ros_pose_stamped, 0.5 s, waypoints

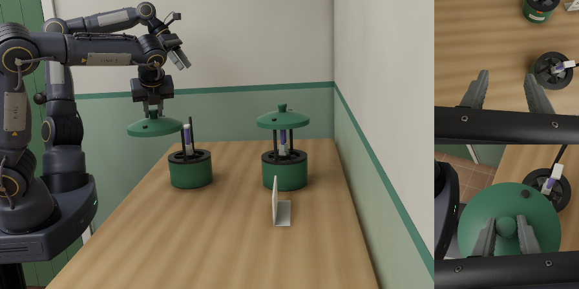R 408 -9 271, -14 59 -80, 97 23 0, 26. L 480 327 364, 53 -22 -82, -38 -92 0, 46. Camera 617 -1289 526, -3 96 -27, 100 0 -8
right_pose: {position: {x: 0.4084, y: -0.0088, z: 0.2712}, orientation: {x: -0.588, y: -0.744, z: -0.196, w: 0.250}}
right_gripper: {position: 0.0264}
left_pose: {position: {x: 0.4801, y: 0.3275, z: 0.3639}, orientation: {x: 0.935, y: -0.185, z: 0.296, w: 0.060}}
left_gripper: {position: 0.0464}

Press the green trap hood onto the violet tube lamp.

right_pose: {position: {x: 0.3687, y: 0.0623, z: 0.2977}, orientation: {x: -0.531, y: -0.785, z: -0.178, w: 0.264}}
right_gripper: {position: 0.0000}
left_pose: {position: {x: 0.4801, y: 0.3279, z: 0.3639}, orientation: {x: 0.935, y: -0.185, z: 0.295, w: 0.061}}
